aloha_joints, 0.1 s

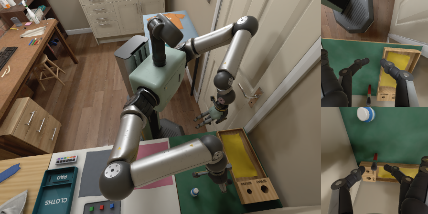R joints 131 59 -118 120 -75 10 18, 517 -289 170, 27 8 -96, -65 75 -13, 44, tips 0 -32 145, 23 102 129, 0 30 147, -23 103 129. L joints 127 10 -107 115 -65 29 54, 401 -14 152, -1 0 -100, 79 62 0, 24, tips 0 22 145, 23 -102 129, 0 -20 146, -23 -102 129. Torso joints 628. Base. Camera 401 -512 917, -34 47 -81, 85 52 -6
[2.214, 0.173, -1.862, 2.013, -1.134, 0.500, 0.950, 0.19, 0.000, 0.022, 0.145, 0.023, -0.102, 0.129, 0.000, -0.020, 0.146, -0.023, -0.102, 0.129, 2.286, 1.026, -2.052, 2.089, -1.306, 0.179, 0.308, 0.35, 0.000, -0.032, 0.145, 0.023, 0.102, 0.129, 0.000, 0.030, 0.147, -0.023, 0.103, 0.129, 0.628, 0.000, 0.000, 0.000]

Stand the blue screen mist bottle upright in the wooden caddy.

[2.212, 0.172, -1.864, 2.012, -1.133, 0.498, 0.950, 0.19, 0.000, 0.022, 0.145, 0.023, -0.102, 0.129, 0.000, -0.020, 0.146, -0.023, -0.102, 0.129, 2.346, 1.096, -2.110, 2.174, -1.313, 0.117, 0.539, 0.35, 0.000, -0.032, 0.145, 0.023, 0.102, 0.129, 0.000, 0.030, 0.147, -0.023, 0.102, 0.129, 0.629, 0.000, 0.000, 0.000]
